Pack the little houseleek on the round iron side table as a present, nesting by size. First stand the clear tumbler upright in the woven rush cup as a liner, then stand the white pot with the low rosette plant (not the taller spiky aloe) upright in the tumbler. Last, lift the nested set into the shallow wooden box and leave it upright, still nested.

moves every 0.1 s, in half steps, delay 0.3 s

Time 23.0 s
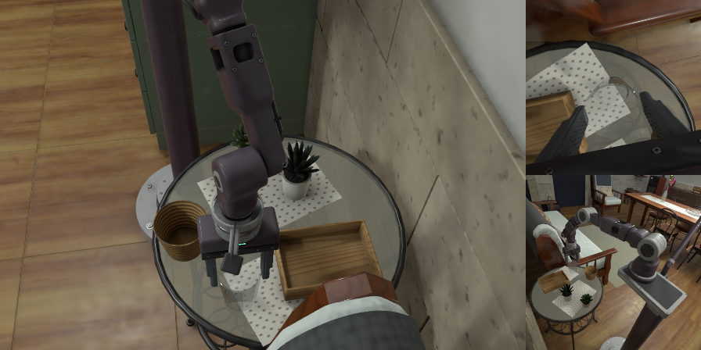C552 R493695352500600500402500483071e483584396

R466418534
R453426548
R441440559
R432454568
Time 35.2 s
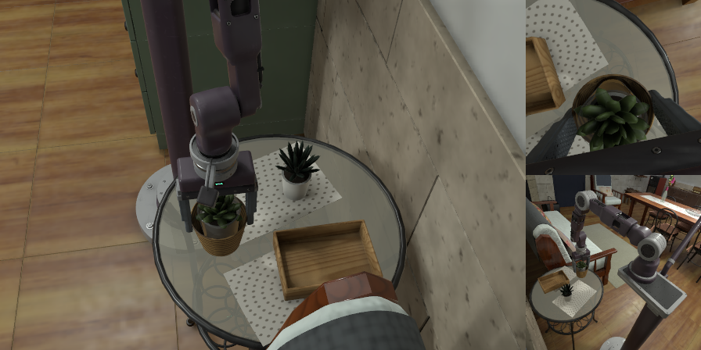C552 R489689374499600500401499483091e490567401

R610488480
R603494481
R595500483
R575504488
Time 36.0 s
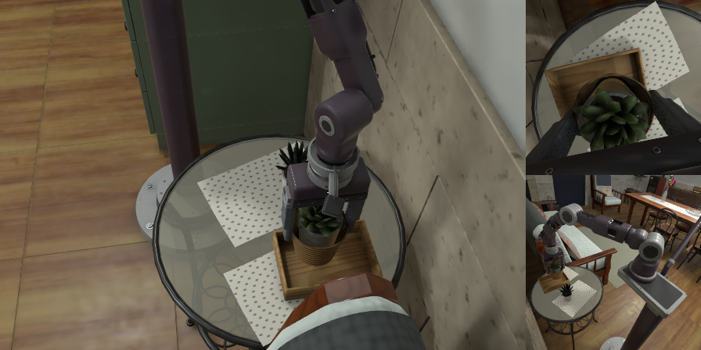C552 R527686368499600501401499483091e506579410

hold
hold
R508502502
R516510505
R516530505
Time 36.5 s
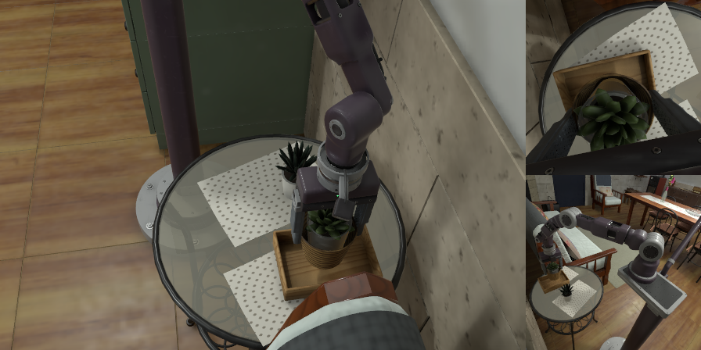C552 R528687368500600500401500483091e506581411

R506546503
R503548501
R502538499
R499526498
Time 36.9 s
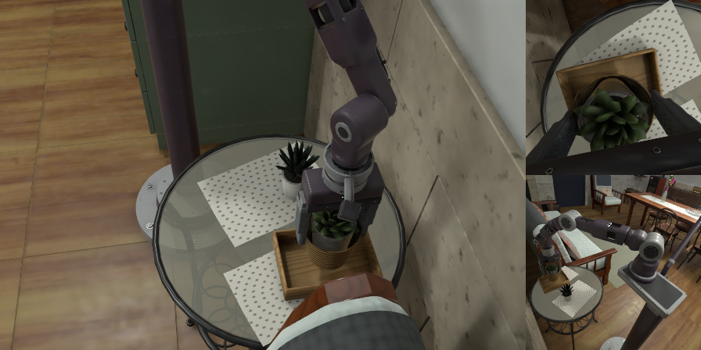C552 R531691369499600501401500483091e507587411

R499520498499500498519
R500512500
R502504499
R501502502
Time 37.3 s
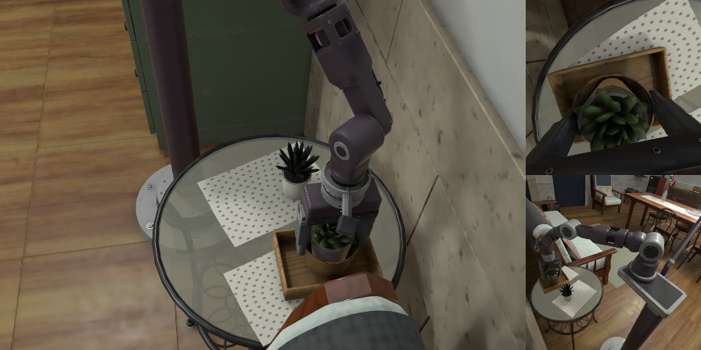C552 R531699369500600500401500483091e507594412

hold
hold
hold
hold
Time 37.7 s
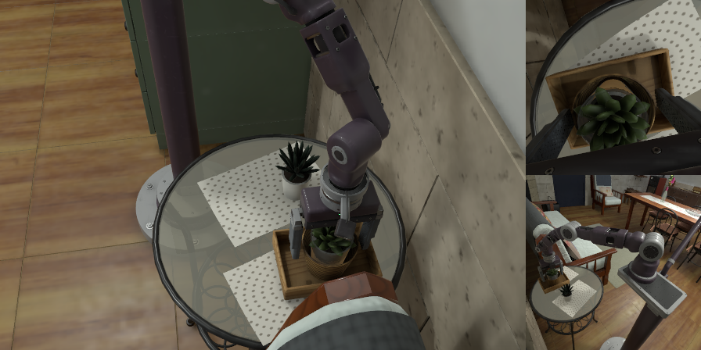C552 R531700369500600500401500483110e507595412

hold
R500478500
R500454500
R500428500
R498412501
R494402506
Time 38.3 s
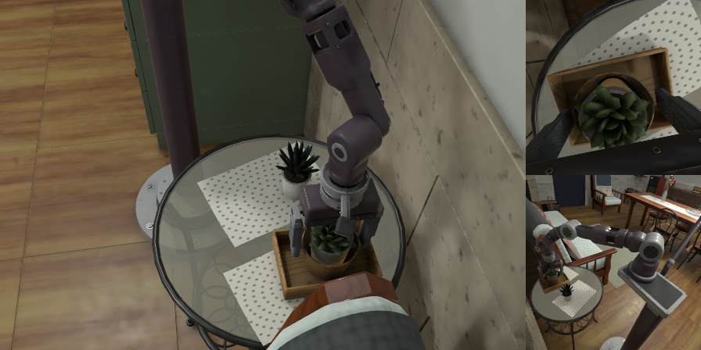C552 R531696369500600500401500483110e507590411

R492402511
R487412518
R483424523
R481442524
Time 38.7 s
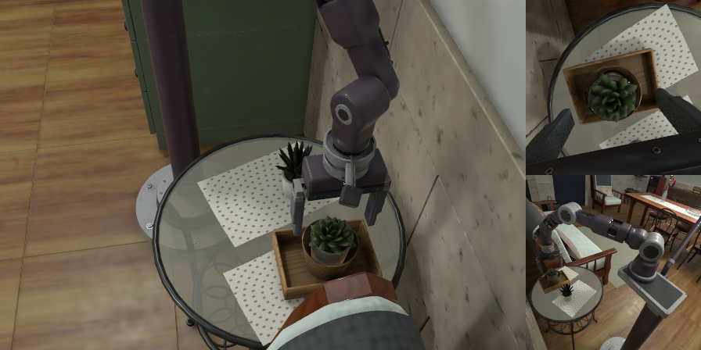C552 R530677369501600499401501483110e507571413

R484460522
R491480514
hold
hold
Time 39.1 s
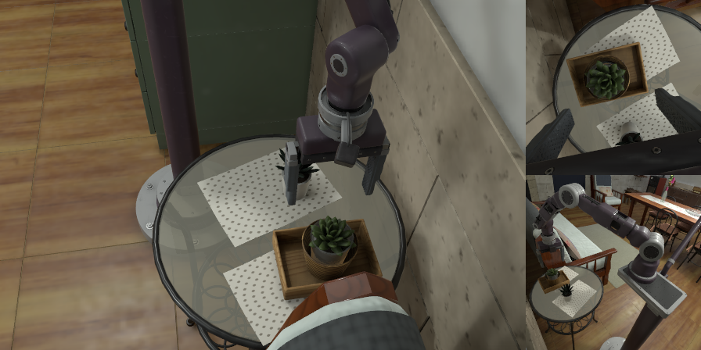C552 R527665374501600499401501483110e505557416

hold
hold
hold
hold
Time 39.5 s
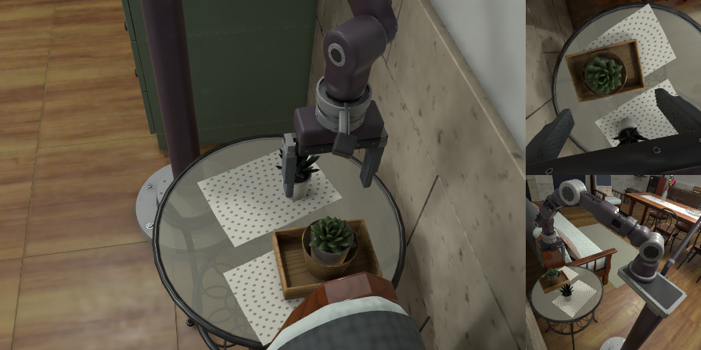C552 R526664375500600500401500483110e505556416

hold
hold
hold
hold
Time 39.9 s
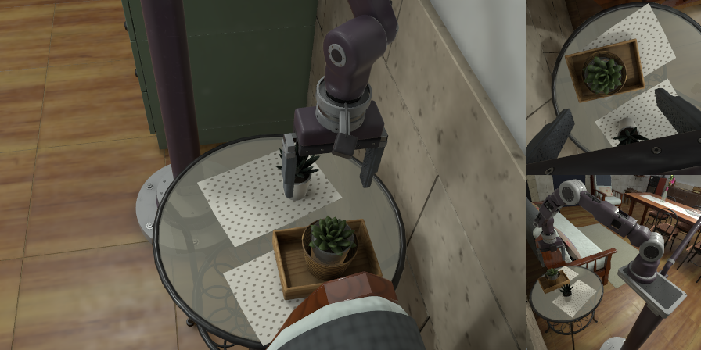C552 R526664375500600500401500483110e505556416

hold
hold
hold
hold
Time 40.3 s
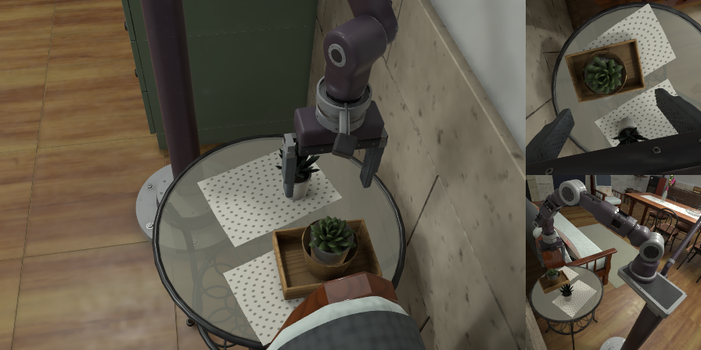C552 R526664375500600500401500483110e505556416

done
